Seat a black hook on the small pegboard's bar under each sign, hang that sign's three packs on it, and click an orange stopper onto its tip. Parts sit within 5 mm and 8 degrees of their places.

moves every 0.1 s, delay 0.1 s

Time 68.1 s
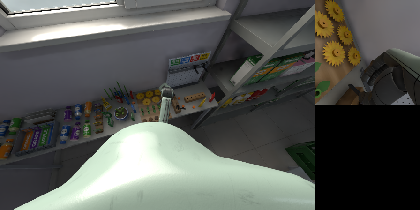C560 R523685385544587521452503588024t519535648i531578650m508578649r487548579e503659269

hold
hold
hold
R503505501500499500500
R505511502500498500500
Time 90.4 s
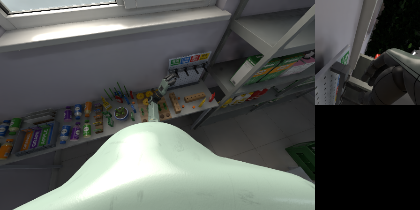C560 R535652400584494553496400495024t520534648i531577650m508578650r486548579e496652289

hold
hold
hold
R503499492499498504500t499498501i500503500m500503500
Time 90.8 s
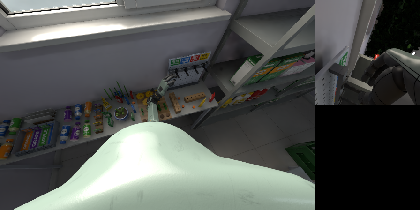C560 R534652399584494553496400495024t520534648i531577650m508578650r486548579e495652288

R506499484498496508500t499494501i500506500m500506500
R509499479497494510500t500491500i500509500m500509500
R513500478497493511500t500489500i500510500m500510500
R520504479496492514500t500489500i500511500m500511500
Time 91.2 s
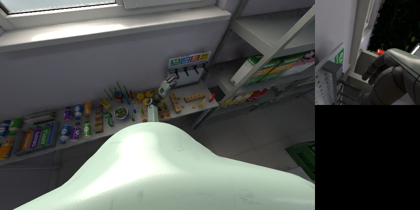C560 R537652394581504558507400498036t519529649i531583650m508584650r486548579e496657276

R529508481495490517500t500489500i500511500m500511500
R535511482494490519500t500492500i500508500
R536512483494490519500
R536512485495490518500
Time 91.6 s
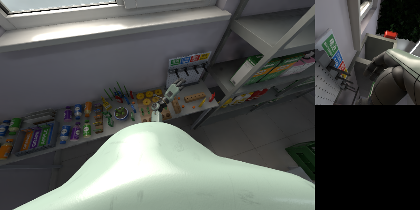C560 R548656386568529567531405509062t519516649i531597650m508597650r486548579e499661256

R532511488496491516500
R526509490496493513500
R522508492496495511500
R519507493497496509500
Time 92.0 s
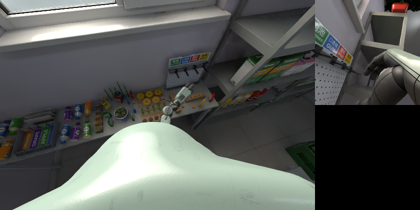C560 R560662381549548573551417521065t519514649i531598650m508598650r486548579e499662247

R517506494498496508500
R515505495498497507500
R513504496498497506500
R511504496498497506500
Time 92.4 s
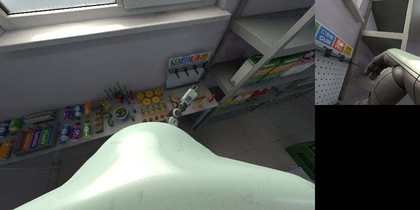C560 R567665378537556574560425528065t519514649i531598650m508598650r486548579e499662245

R511504496498497505500
R510504496498498505500
R511504496498498505500
R511504496498497505500
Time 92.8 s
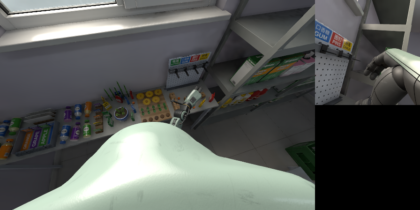C560 R572667376529561574564431532065t519514649i531598650m508598650r486548579e499662246

R511503496499497506500
R511503496499497506500
R512504496498497506500
R514506495497496507500
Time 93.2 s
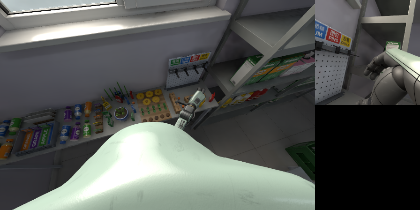C560 R576668375522564573568436536065t519514649i531598650m508598650r486548579e500662248

R516507495497495508500
R520507494497495510500
R525509492496494512500
R527510491496493513500
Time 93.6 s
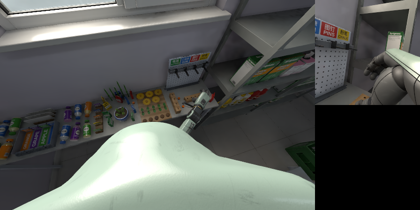C560 R583672372507570571573448544065t519514649i531598650m508598650r486548579e504661251

R532512490495491515500
R538515489494490518500
R541516488494490520500
R537515488494490518500
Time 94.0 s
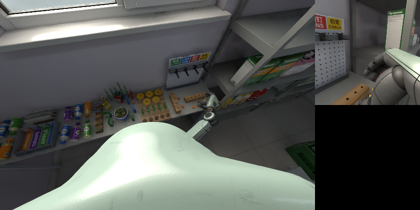C560 R596678368481573565576469557065t519514649i531598650m508598650r486548579e519659260

R532512490494491516500
R528511491495493514500
R525510492496494511500
R517507494497496508500
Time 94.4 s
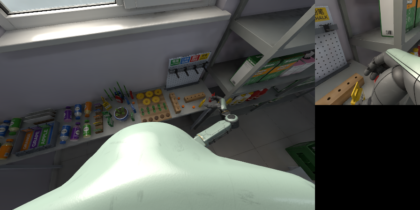C560 R610683363453569556572493569065t519514649i531598650m508598650r486548579e541650267

R508503498
R501501500499500500500
R499499500499500499500
R499499500
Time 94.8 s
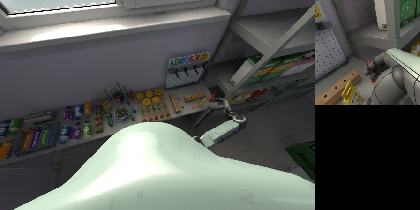C560 R614685361446566552569500572065t519514649i531598650m508598650r486548579e549645270

hold
R499502502
R497504503500499500500
R492508506500498500500
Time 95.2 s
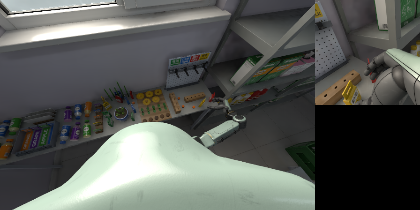C560 R614685361446567551569500572065t519514649i531598650m508598650r486548579e549645270

R489512510500497500500
R487516512500497500500
R487516512
R487516512500499500500
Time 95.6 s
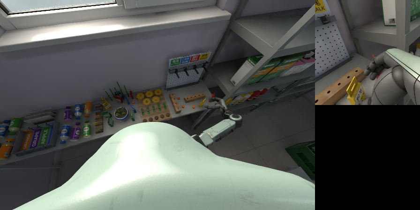C560 R610689364444567550567500575065t519514649i531598650m508598650r486548579e549644272

R487515511
R489512510
R492510507
R496506504
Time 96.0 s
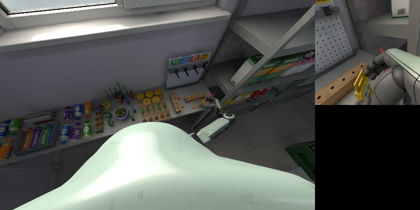C560 R604697370443567549565500576065t519514649i531598650m508598650r486548579e547645274

R498502502
hold
hold
Rt500505500i500498500m500498500
Rt500508500i500495500m500495500
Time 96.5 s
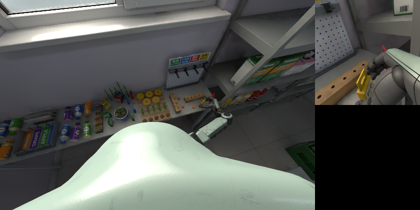C560 R603699371444567549565500576065t519514649i531598650m508598650r486548579e546645274

Rm500495500
Rt500505500i500495500m500495500
Rt500503500i500494500m500495500
Rt500502499i500498499m500498499
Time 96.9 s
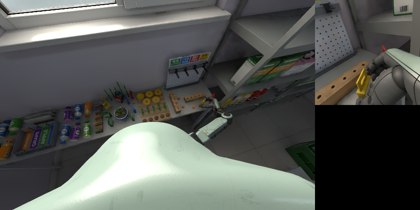C560 R603699371444567549565500576052t519522649i531593650m508593650r486548579e546645274

Rt500508499i500496499m500496499r500501497
Rt501512498i499495499m500495499r500500496
Rt501512498i499494499
R500495500t501512498i499493499m500494499r500500497
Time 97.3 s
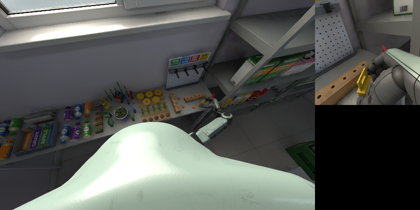C560 R603699371444567549565500576046t519525649i531590650m508590649r486549577e546645274

R500489501500501500500t501510498r500500497
R500480507500503500500r500500497
R500472515500507500500t501508499i500495500m500495499r500501497
R501466527500512500500m500496499r500501497
